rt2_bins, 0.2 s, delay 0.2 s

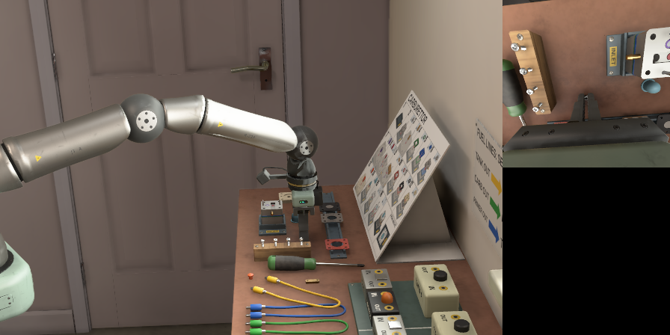R 740 -166 18, 0 0 -100, 57 82 0, 5. Base. Camera -308 -1557 845, 51 78 -35, 82 -56 -5

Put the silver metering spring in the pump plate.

0 127 144 150 128 128 128 242 128 128 128
